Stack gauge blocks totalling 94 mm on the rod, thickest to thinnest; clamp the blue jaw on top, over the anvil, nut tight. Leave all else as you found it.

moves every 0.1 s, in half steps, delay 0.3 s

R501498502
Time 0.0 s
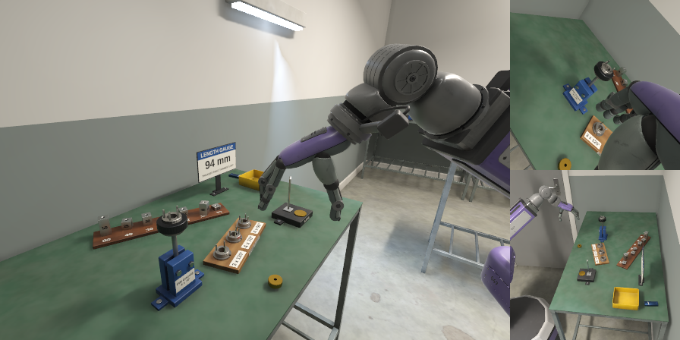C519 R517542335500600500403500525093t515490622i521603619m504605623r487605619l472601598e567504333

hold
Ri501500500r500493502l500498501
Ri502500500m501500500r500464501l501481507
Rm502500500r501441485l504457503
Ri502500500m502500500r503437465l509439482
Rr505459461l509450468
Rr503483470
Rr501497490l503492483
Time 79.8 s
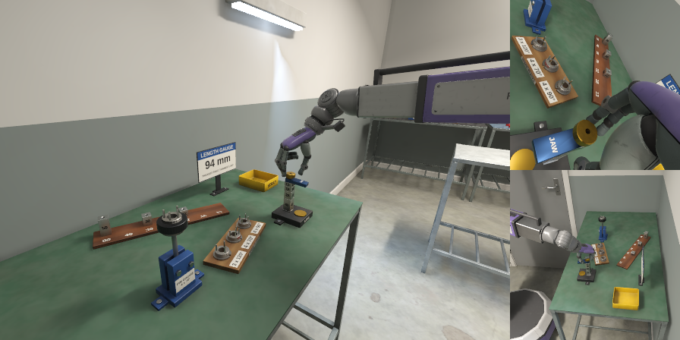C519 R529559427500600500401500483037t515523622i525578623m506573623r491531578l482532570e571506416

R500498451
R512498444i500501500
R506498441t508502500
R532498457t510508500
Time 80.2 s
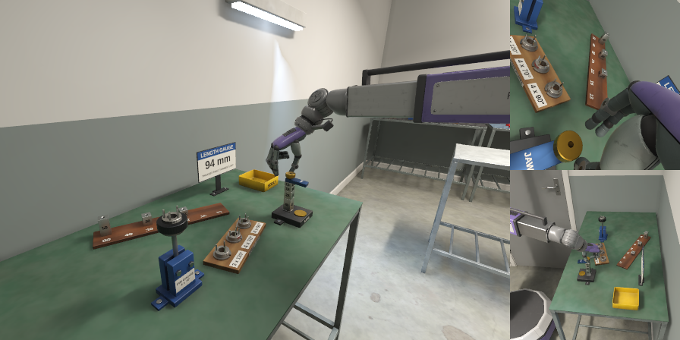C519 R522559426500600500401500484035t510522622i524572623m506572623r491531578l482532570e566506413

R563498482t507510499
R547498512t501503500
R506498533t499500500
R485500550t498499500
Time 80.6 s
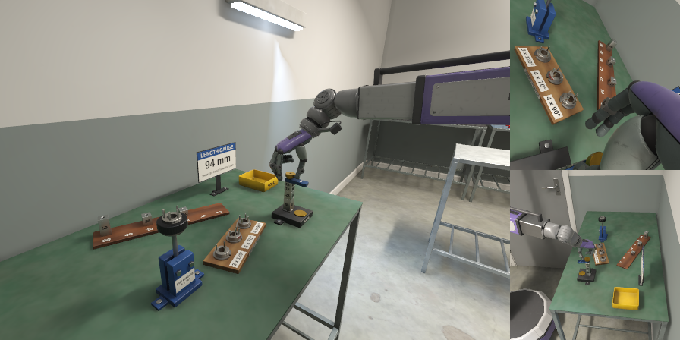C519 R528559416500600501401500484036t516522622i524572623m506573623r491531578l482532570e573506405

R488500560
R499500561m499494499
R503498550
R473498518i499493499m500499500
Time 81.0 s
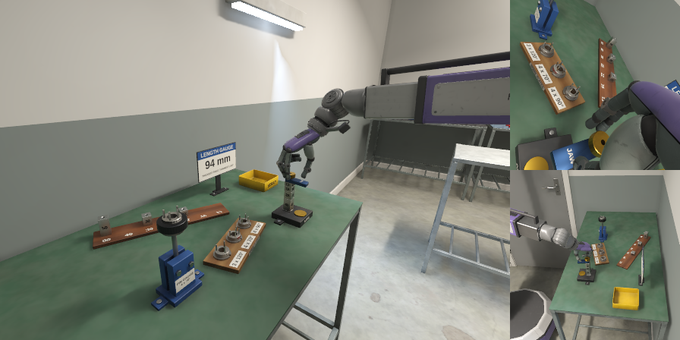C519 R530559421500600500401500483037t516523622i524572623m507578624r491531578l482532570e572506410

R442498482
R459500458i500499500
R499500449
R512498444
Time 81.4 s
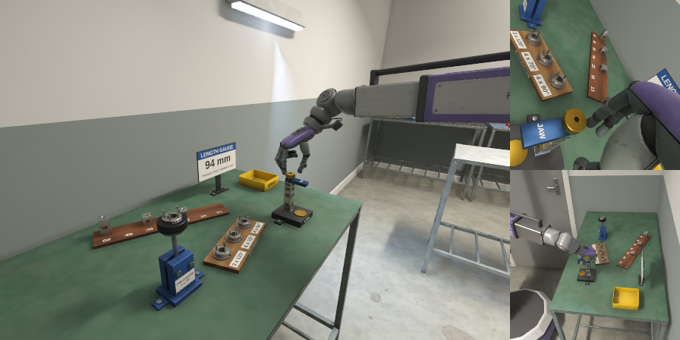C519 R528559431500600500401500484035t515523622i524573623m506572623r491531578l482532570e570506419

R509498442t508503500
R534500456t510508500
R563500482t506510499
R546498510t501503500
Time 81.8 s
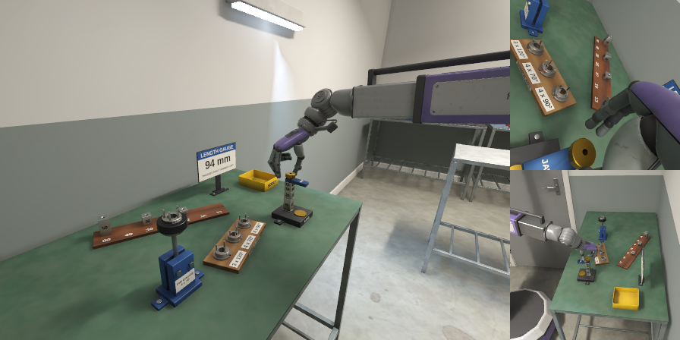C519 R524559420500600500401500484043t509514623i524572623m506572623r491531578l482532570e567506408

R503498532t498500500
R483500551
R489500562
R501498560m499494499
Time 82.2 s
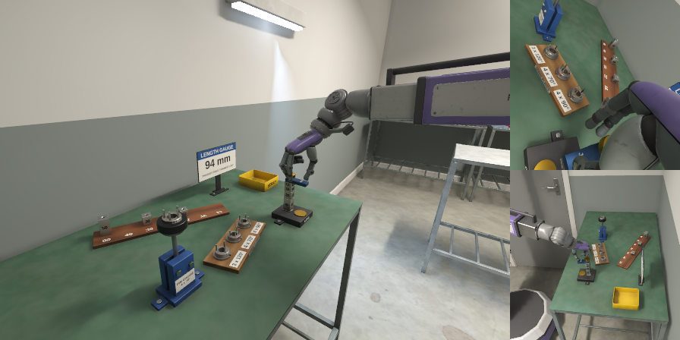C519 R531559418500600500401500484034t517524622i524572623m507573623r491531578l482532570e574506408

R503498550
R473500518i498493500m500499500
R442500482i499495499m500501500
R459498458i500499500m500501500
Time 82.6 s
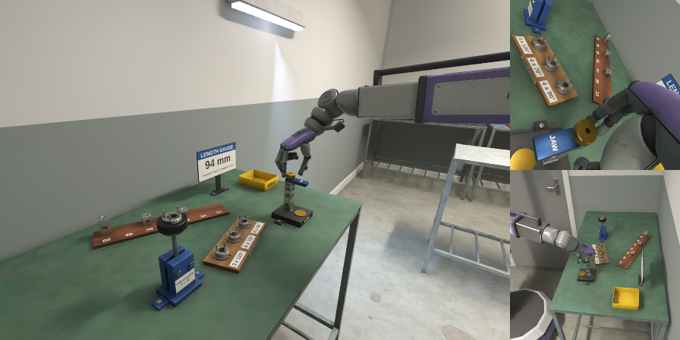C519 R529559427500600500401500483037t515523622i525578623m506573623r491531578l482532570e572506416

R500498451
R512498444i500501500
R507498443t508502500
R534498456t510508500
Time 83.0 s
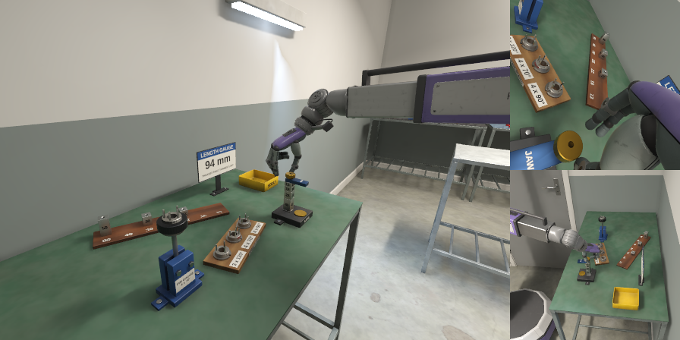C519 R522559426500600500401500484035t510522622i524571623m506573623r491531578l482532570e566506413

R563500482t507511499
R546498510t501503499
R505498531t499500500
R485500550
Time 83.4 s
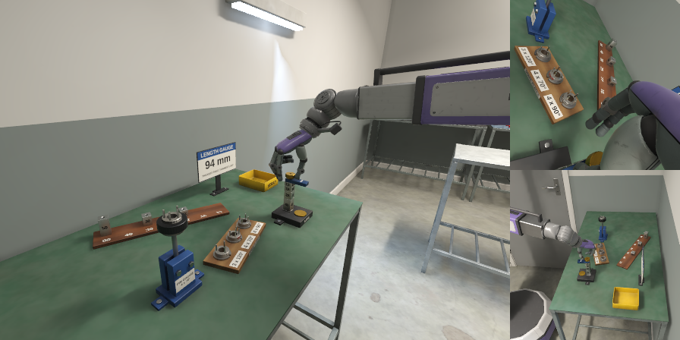C519 R526559417500600501401500484037t515520622i523572623m506573623r491531578l482532570e569506406

R489500562
R499500561m499494499
R503498550t499500500
R473498518i499493500m500499500
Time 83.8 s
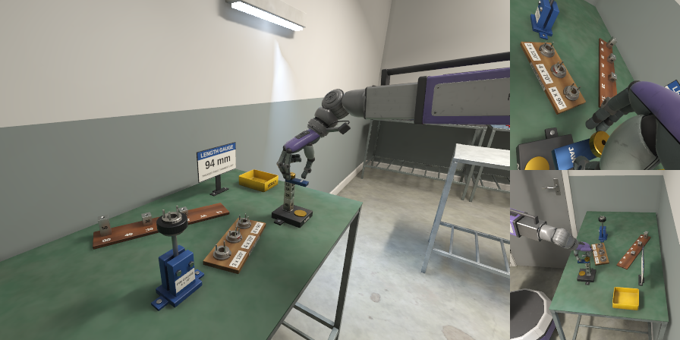C519 R530559421500600500401500483037t516523622i523572623m507578624r491531578l482532570e573506410

R442498482i500495500
R459500458i500499500
R499498453
R516498469i500501500
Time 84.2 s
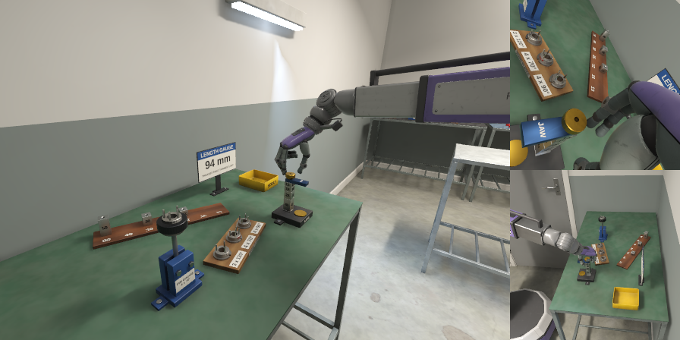C519 R526559430500600500401500484035t515523622i524572623m506572623r491531578l482532570e566506418

R510498484t508502500
Rt509505500
Rt509506499
Rt508508499
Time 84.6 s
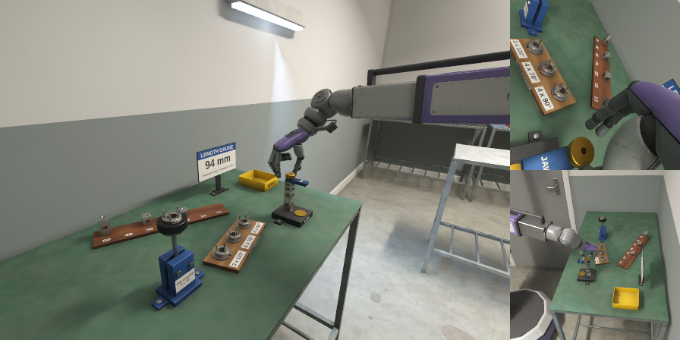C519 R524559423500600500401500484038t508519622i524572623m506572623r491531578l482532570e567506412

Rt508510498
Rt506511498
Rt505512498
Rt504513498
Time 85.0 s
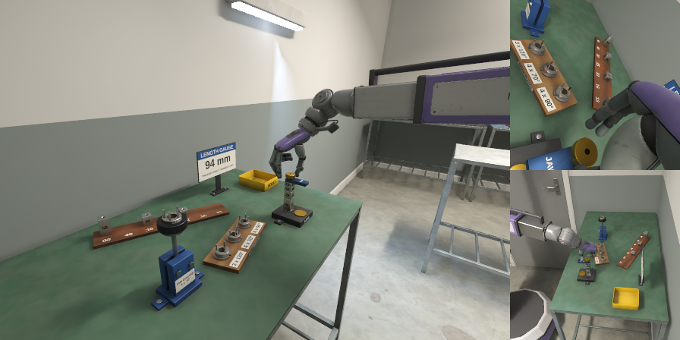C519 R524559423500600500401500484040t514517623i524572623m506572623r491531578l482532570e567506412

Rt503514498
Rt503515497
R501498497t499506499i500497500m500497500
R509500500t498503499i500494500m500495500
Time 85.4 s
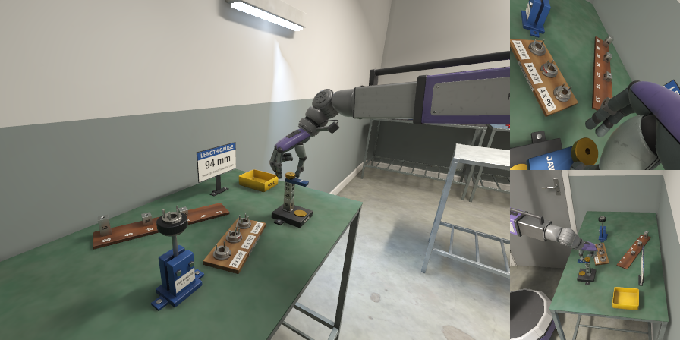C519 R524559423500600500401500484040t517517623i524572623m506572623r491531578l482532570e567506412

R514502502t498502500m500495500
Rt499501500i500494500m500495500
R505500502i500494500m500495500
Ri500494499m500495500
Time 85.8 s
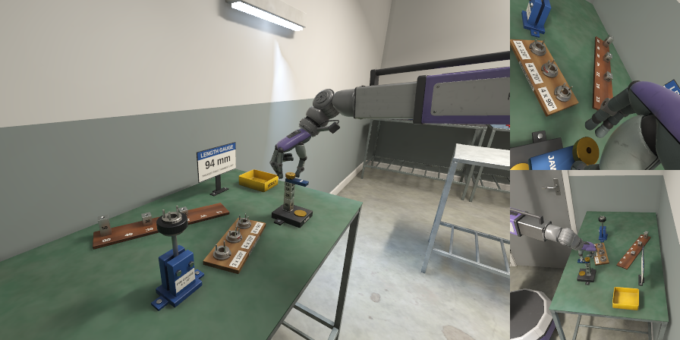C519 R525559423500600500401500484036t516519622i524570623m506570623r491531578l482532570e568506412

R502500499500506500500i500494499m500495500
R502498499500522500500t500505499i500498500m500498499
R502498499500534500500t501515497i499494499m500494497r500499497l501499499
R504498500500540500500t502526492i498488497m499489494r501499496l501499497
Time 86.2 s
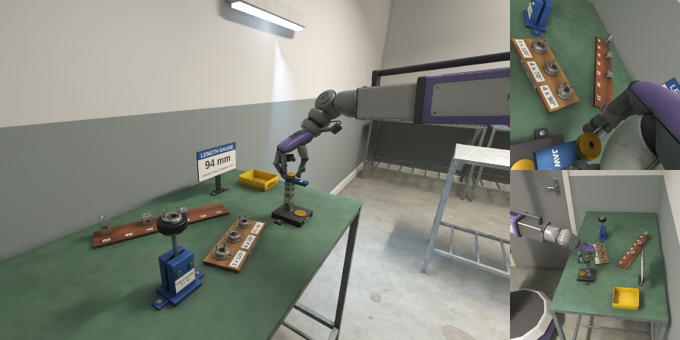C519 R526560423500600500401500484028t515520622i524563623m506564623r491531578l482532570e569507412

R503498501500542500500t504533487i497483495m499483492l502499496
R503498501500540500500t504531487i497483494r500499496l502500496
R503498501500540500500t505532487i496481494m499481492r500499496l502500496
R503498501500540500500r500499496l501499496
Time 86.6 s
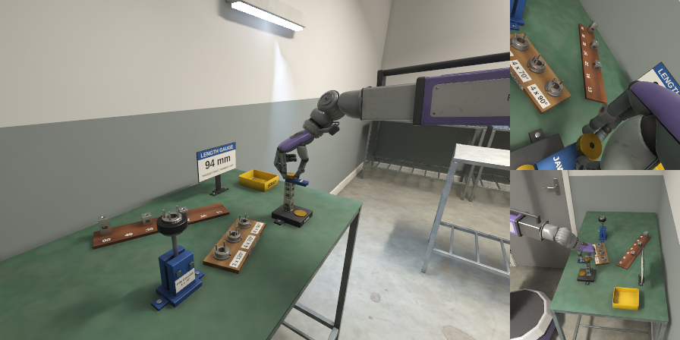C519 R526560423500600500400500508021t514526621i524562623m506563623r491531576l482532568e571507405

R502498499502540499500t505532486r500499496l501499496
R502498499502540499500r500499496l500499496
R504498500500540500500r500499496
R504498500500540500500r500499496l500500498
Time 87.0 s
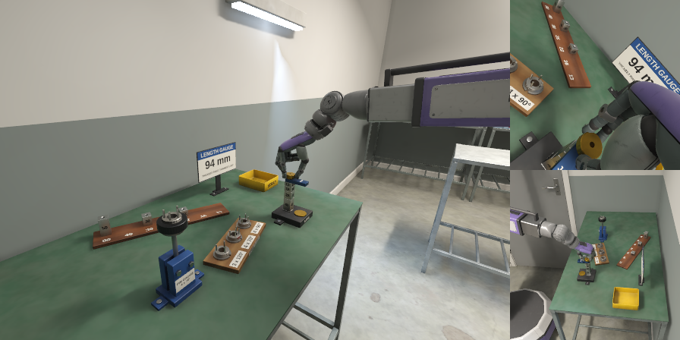C519 R526560423500600499406500533020t515526622i524561623m505562623r492530572l484531563e571507400

R504498500502542499500t504533486r500499496l500501498
R504498500502540499500
R504498500500540500500
R504498498500540500500r500501498
